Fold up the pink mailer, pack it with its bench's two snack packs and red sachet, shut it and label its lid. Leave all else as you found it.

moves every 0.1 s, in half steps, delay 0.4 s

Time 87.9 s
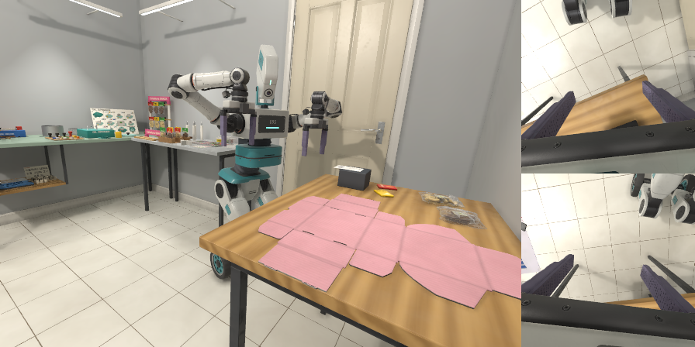C514 R477536501500600500577500564128e409478530 L567548545500600500577500564128e604491609

hold
B500500497
B500500490
B500500480
B500500470
R498500501 B500500460
L497500499 B500500451
R498500501 B500500444
B500500437
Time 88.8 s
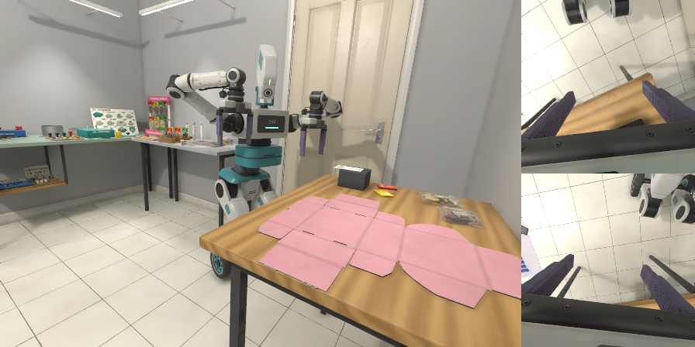C514 R470536502500600500581500559128e403478535 L562549541500600500580500559128e603491603

R498500501 B500500431
B500500427
B500500424
B500500422
B500500421
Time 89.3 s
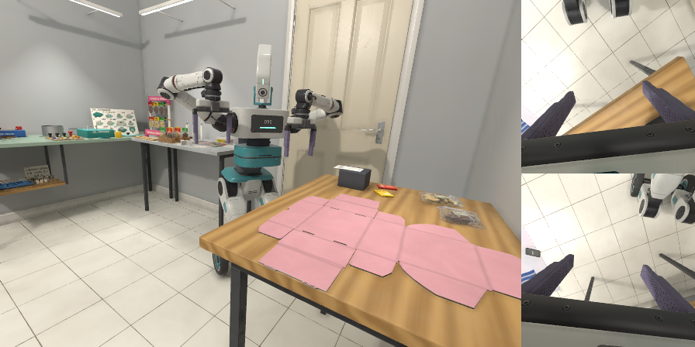C514 R443536511500600500592500540128e385478558 L541549527500600500592500540128e595491579

B500500422
B500500424
B500500427
B500500431
B500500437
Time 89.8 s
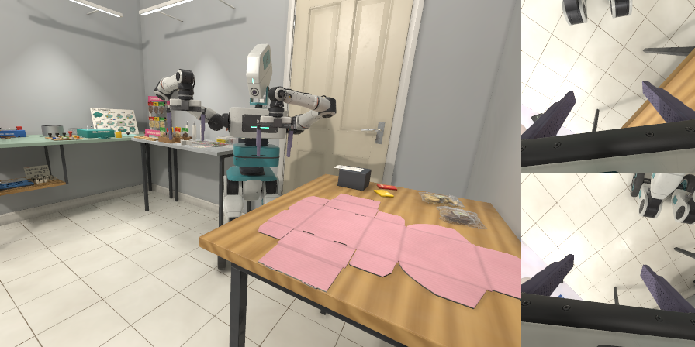C514 R411536531500600500599500511128e369479593 L509549518500600500599500511128e576491551

B500500444
B500500452
B500500461
R501500497 B500500471
L502500499 B500500480
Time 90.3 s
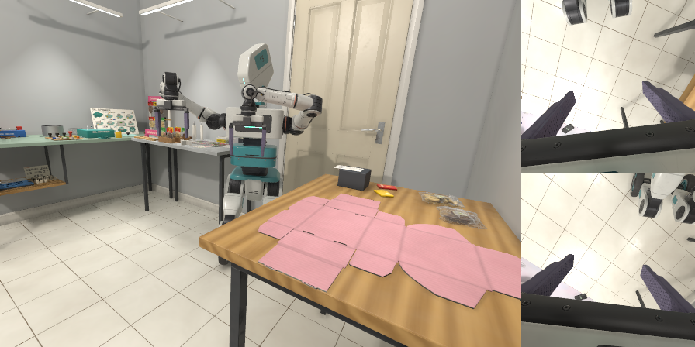C514 R389536555500600500599500486128e365479626 L481549518500600500599500486128e554491533

B500500490
L502500499 B502500497
B507500500
B514500500
B522500500
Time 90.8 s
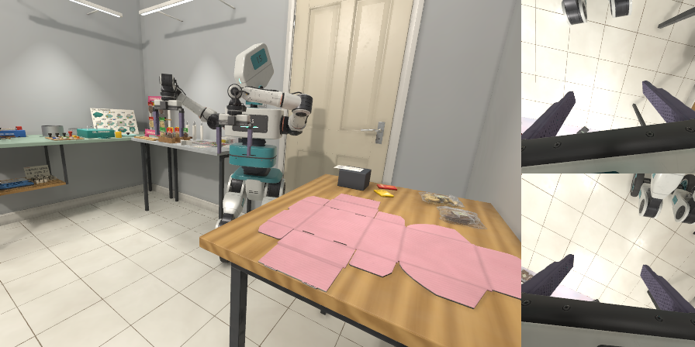C514 R382536566500600500597500476128e365478638 L471548519500600500597500476128e545491527

B529500500
B535500500
B541500500
B547500500
B553500500
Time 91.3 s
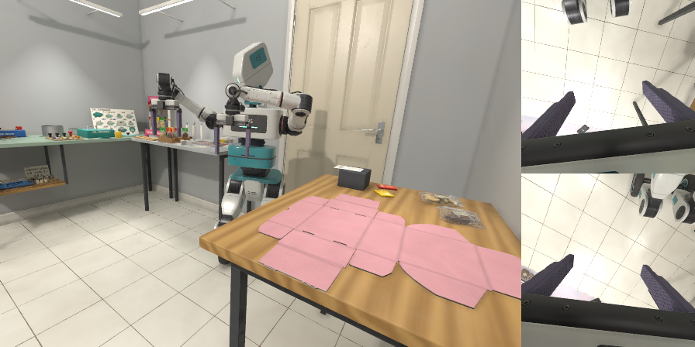C514 R380536557500600500597500476128e363478629 L469548511500600500597500476128e543491518

B557500500
B561500499
B564500499
B567500500
B569500500
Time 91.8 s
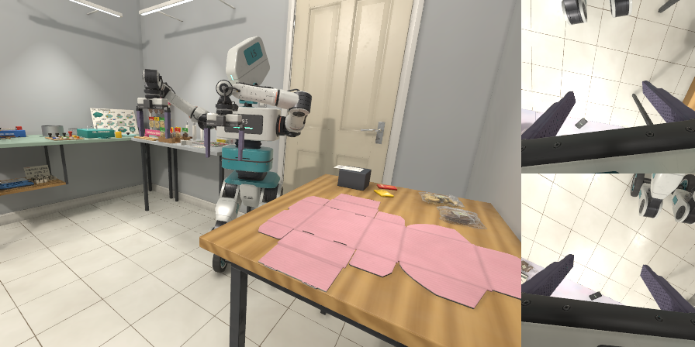C514 R374536531500600500597500476128e357478603 L462548485500600500597500476128e536491492

B570500500
B571500500
B571500500
B570500500
B569500499
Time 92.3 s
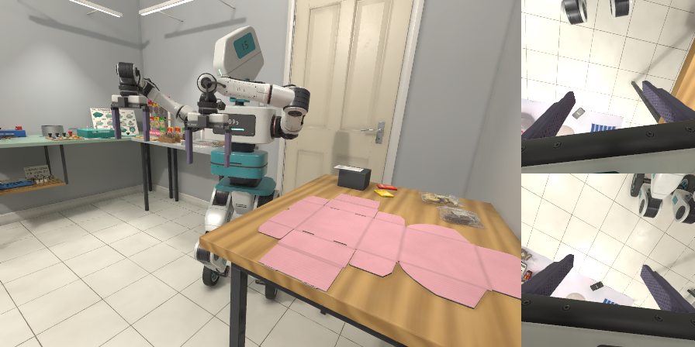C514 R365536495500600500597500476128e348478568 L453549448500600500597500476128e527491456

B567500499
B563500500
B559500500
B556500500
R500500500 B551500500
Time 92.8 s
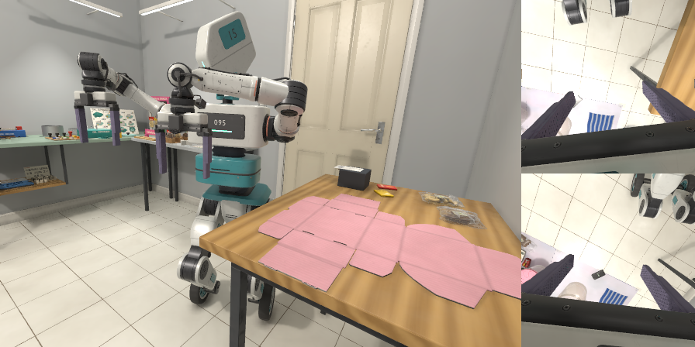C514 R355536458500600500597500475128e338478530 L443549411500600500597500476128e518491419

B545500500
B539500500
B533500500
B527500500
B520500500
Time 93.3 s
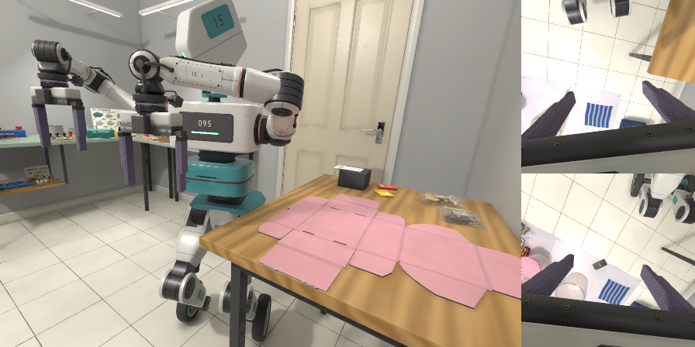C514 R349536431500600500597500475128e332478506 L437549384500600500597500476128e512491395

B513500500
hold
B501500503
B500500509
B500500518
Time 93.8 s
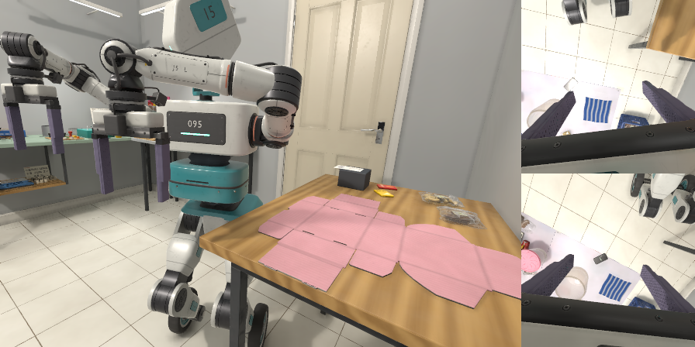C514 R345536416500600500597500475128e328478488 L433549369500600500597500476128e507491377

B500500527
R502500499 L502500499 B500500535
R501500497 B501500542
B501500548
B500500555
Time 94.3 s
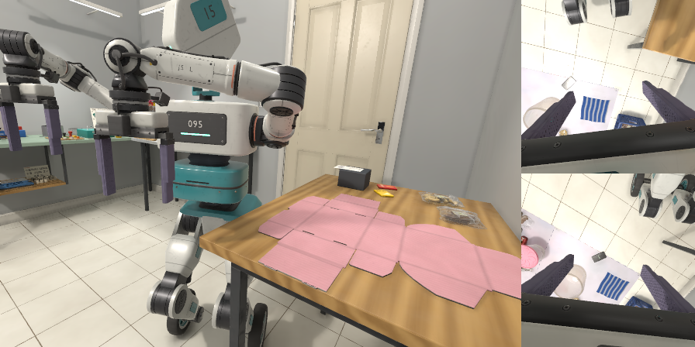C514 R347536411500600500598500479128e328478485 L437549368500600500598500479128e510491378

B500500561
R502498499 B500500566
L502500499 B500500571
B500500575
B500500578
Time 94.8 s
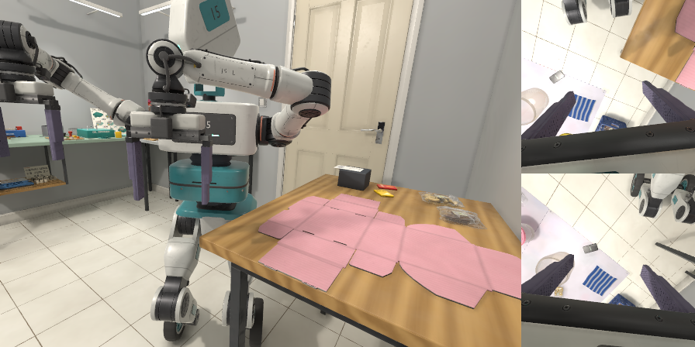C514 R363536390500600500600500500128e329478456 L460549367500600500600500500128e530491392

B500500579
B500500581
B500500582
B500500581
B500500580
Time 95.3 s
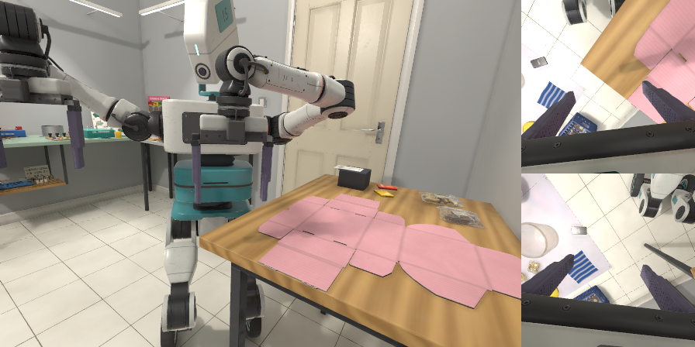C514 R392536367500600500596500528128e341477421 L492549372500600500596500529128e551491417

B500500578
B500500575
B500500571
B500500567
B500500562
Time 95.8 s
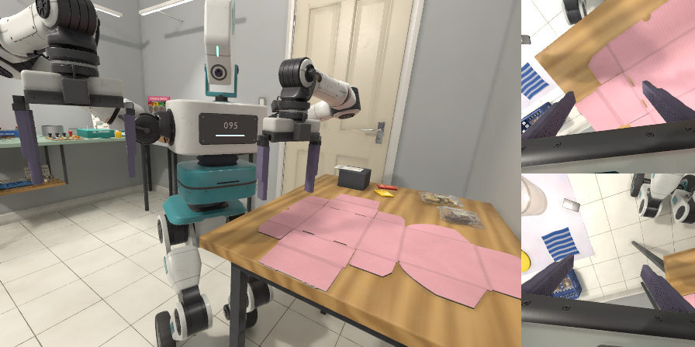C514 R429536352500600500583500556128e363477388 L522549388500600500583500556128e565491449

B500500556
B500500550
B500500543
R498500501 B500500535
L499500498 B500500527
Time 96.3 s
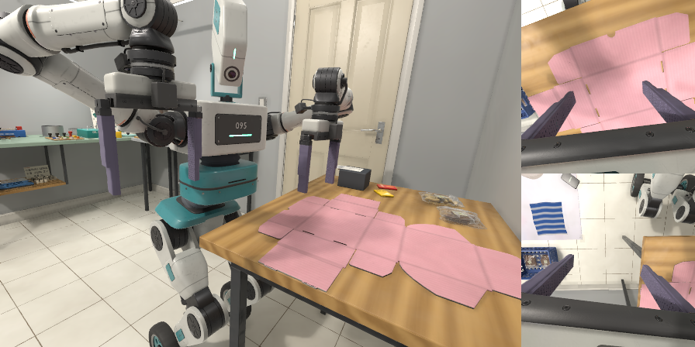C514 R460536350500600500566500575128e388477368 L542549407500600500566500575128e569491477

B500500520
B500500512
R497500499 L497500499
hold
hold
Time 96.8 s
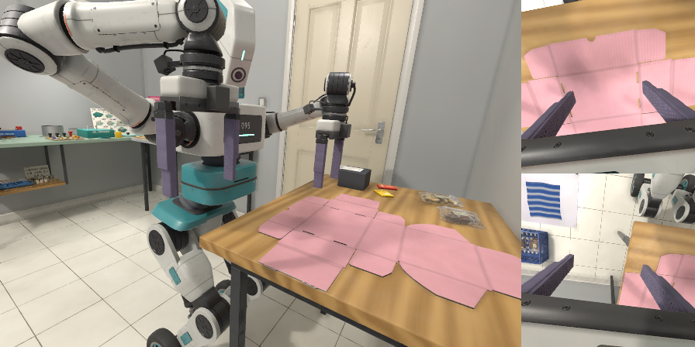C514 R476536351500600500556500583128e402478360 L550549418500600500556500583128e568491491

hold
hold
hold
R497500499500502500500
R495500498500504500500
R492498496501508497500
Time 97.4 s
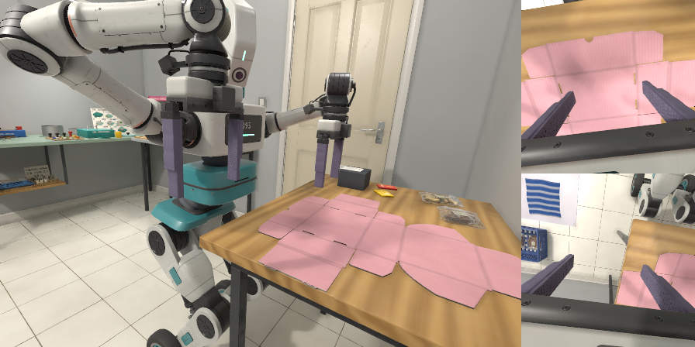C514 R477536351500600500556500583128e403478359 L550549418500600500555500583128e568491491

R490498495501510497500e486506503
R487500494501512497500e485504505
R485500495503514497500e481508507
R483500495505518496500e479514505
R481500494505520496500e476518504
R481500494505520496500e476520504
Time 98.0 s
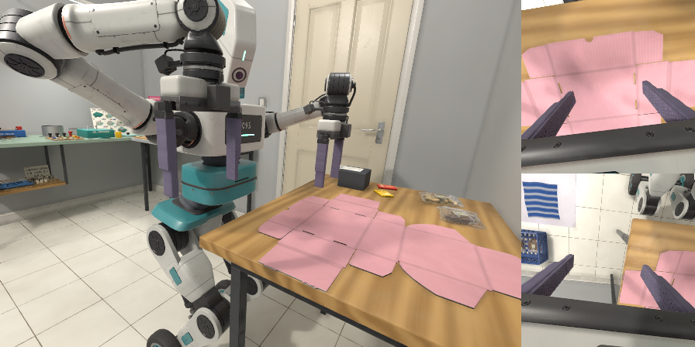C514 R475535350501600501560499580128e401479360 L550548418500600500555500583128e568491491

R482502496506522494500e476522504
R482504498506524494500e474526505
R483506500509524495500e477528502
R485508501511522494500e479530501
R488510502511524494500e481534500
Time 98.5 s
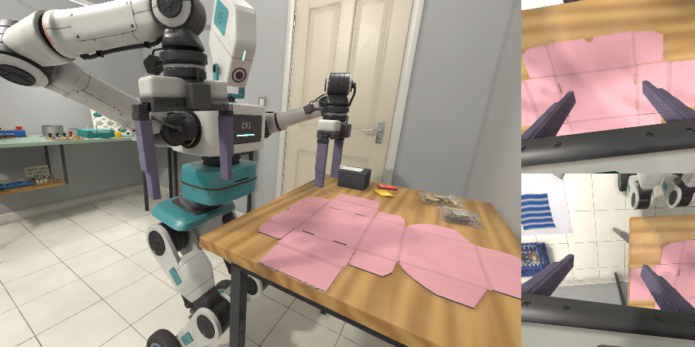C514 R470535349506600505574492567128e393485361 L550549419500600500555500583128e567491491

R489510506511524496500e484538497
R494510508513522495500e488538496
R500512511515520495500e490538495
R505512513515520495500e497542491
R507512514514520497500e504546486
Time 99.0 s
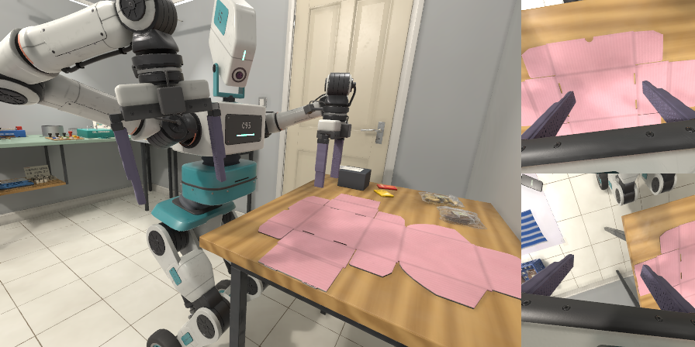C514 R466538349515598512586482547128e387495361 L550549419500600500555500583128e568491491

R512510517515516499500e507542485
R515508518515514499500e512534485
R519506519513514500500e517534481
R523504522511512502500e522532479
R523502524510510503500e526524478
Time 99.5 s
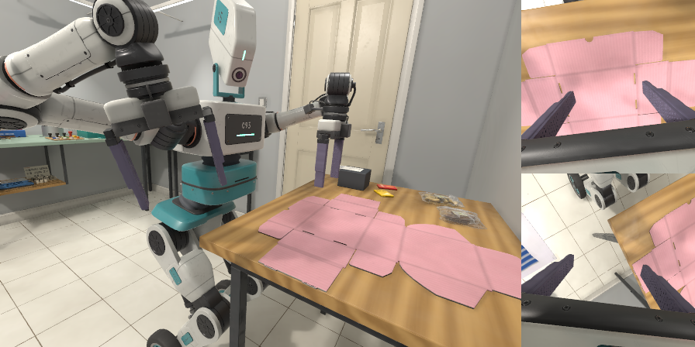C514 R467541352522595522593473526128e386506359 L550549418500600500555500583128e568491491

R523500524510510505500e529520479
R524496521508508506500e531516480
R524494521505508507500e535510479
R522494520503508508500e532500482 Le500498500
R519492519501506508500e531492485 Le498500501
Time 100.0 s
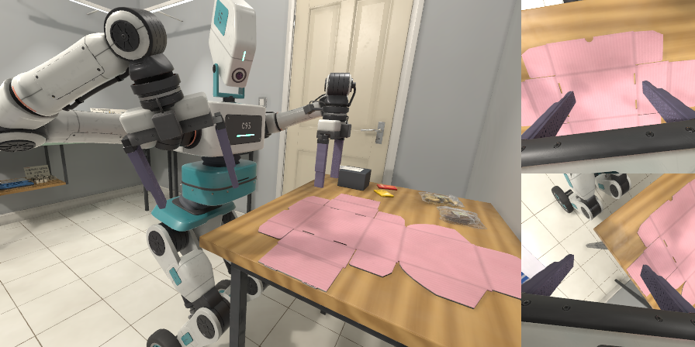C514 R473542358523593529595472512128e392514354 L550549419500600500555500583128e567491491

R519488519497508510500e535488485
R519482519496510512500e540478486
R515484514494508513500e534472488
R510486509493508511500e524476491
R507486508491510510500e521474495
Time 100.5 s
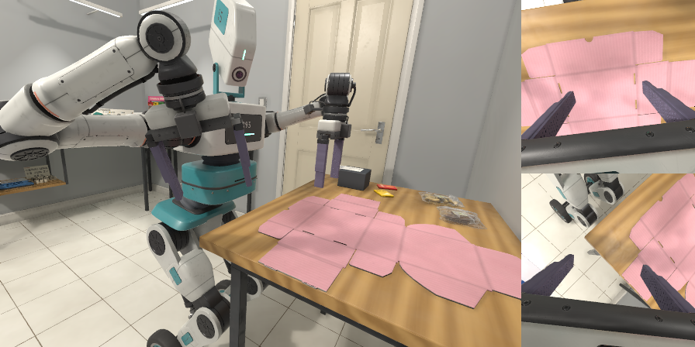C514 R478540363519593531598479504128e401514349 L550549419500600500555500583128e567491491

R506484506489510510500e522468496
R503484503489512510500e518470498
R500484500490512508500e515470501
R499486498490512508500e511470502
R499486498488512508500e510470503
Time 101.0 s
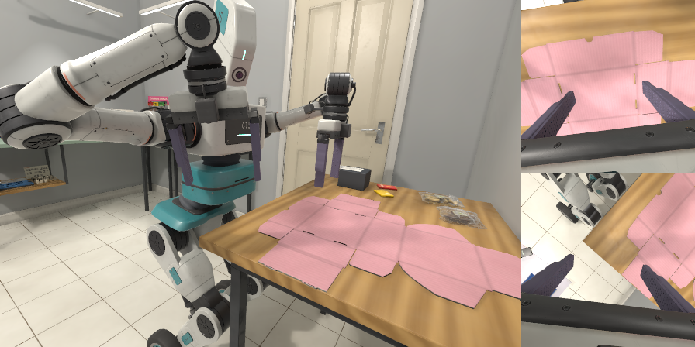C514 R481536367511597523599489497128e408508347 L550549418500600500555500583128e567490491

R497486499487510507500e508472504
R495486498489510506500e506476504
R496488495491510505500e504478505
R496488495493510505500e502480506
R497490497492508503500e500480506
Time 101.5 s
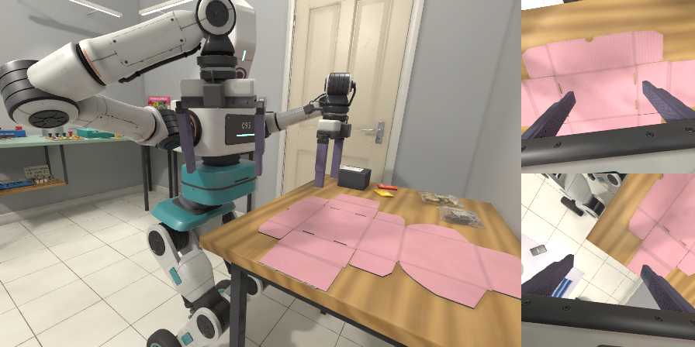C514 R482532367504599510599497486128e413498347 L550549419500600500555500583128e567490491

R497492497494506502500e499486504
R497494497494506502500e501488504
R497496499
R500498500498502501500
hold
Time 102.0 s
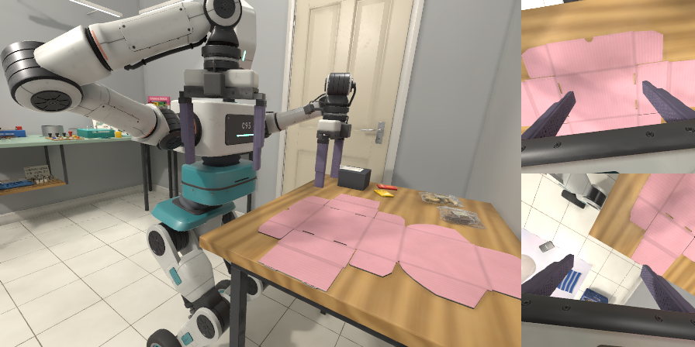C514 R480529366501600502597499477128e413492349 L550548419500600500555500583128e567490491

R500500500
hold
hold
hold
L499500503500502500500
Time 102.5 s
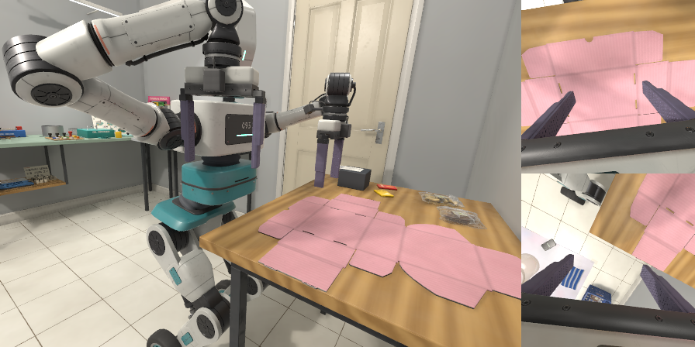C514 R480528365500600500597500475128e413491349 L550549419500600500555500583128e567490491

L498502505501506502500
L496504508501510502500
L495506510503514501500
L494506513503520501500e500496506
L493508517503524503500e501492510
L492510520504526505500e504496511
L489512523504530505500e504498511
L490514525504536505500e503498516
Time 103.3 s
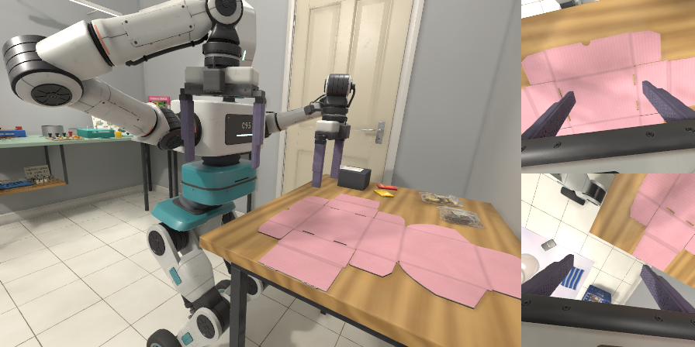C514 R480528365500600500597500475128e413491349 L549550420499600501563500578128e568491492

L490512525502540506500e503496516
L490514525500542506500e504494518
L490516520498544505500e504494518
L495516510494548500500e503494516
L504516492488554496500e500492513
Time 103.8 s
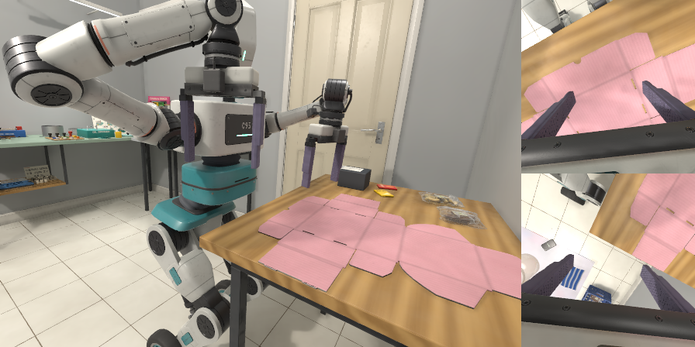C514 R480528365500600500597500475128e413491349 L546553426496600505583501556128e569490496

L515514465478560487500e500492511
L527502427463566473500e496486508
L532484393452572462500e493480505
L527460374447576453500e491482499
L514438366447578447500e490482497
